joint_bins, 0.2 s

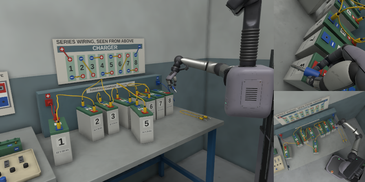R joints 84 88 108 81 -73 -85 -46, 425 -451 208, -16 -11 -98, 75 64 -19, 4, tips 13 27 105, 13 50 106, 6 38 53, -9 35 47. Torso joints 702. Base. Camera 244 927 503, 31 -92 -22, -95 -31 -4

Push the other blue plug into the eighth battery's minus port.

134 124 129 134 97 155 127 0 128 131 126 129 124 126 128 128 128 128 128 128 128 128 128 128
